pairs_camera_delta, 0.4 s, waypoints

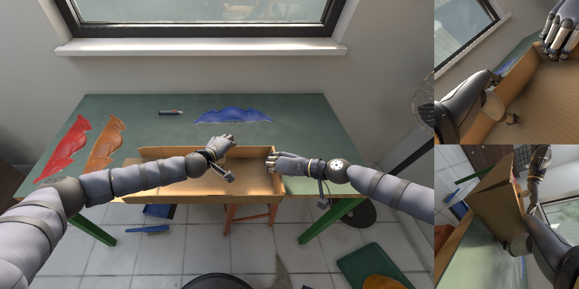R 214 89 738, -15 8 98, -97 -18 -14, 5, tips 12 43 123, 21 61 124, 4 65 124, -13 67 122, -28 71 109. L 39 40 756, 21 33 92, -47 86 -20, 91, tips 16 4 124, 21 -102 125, 4 -102 126, -13 -103 122, -27 -101 104. Base. Head 0 50. Camera 1421, 0 -65 -76

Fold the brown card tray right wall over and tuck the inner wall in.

R: position x=+2 y=+6 z=+8 rotation rx=+0.3 ry=+0.1 rz=-0.6 grip=+2 thumb thumb_x=+0 thumb_y=-2 thumb_z=+0 index index_x=+0 index_y=+2 index_z=+0 middle middle_x=+0 middle_y=+2 middle_z=+0 ring ring_x=+0 ring_y=+2 ring_z=+0 little little_x=+0 little_y=+2 little_z=+0 | L: position x=+1 y=-1 z=+5 rotation rx=-0.2 ry=+0.0 rz=+0.1 grip=+5 thumb thumb_x=-1 thumb_y=+4 thumb_z=-1 index index_x=+0 index_y=-4 index_z=-1 middle middle_x=+0 middle_y=-4 middle_z=+0 ring ring_x=+0 ring_y=-4 ring_z=+0 little little_x=-1 little_y=-4 little_z=-2 | base forward=+0 left=+0 turn_left=+0.0
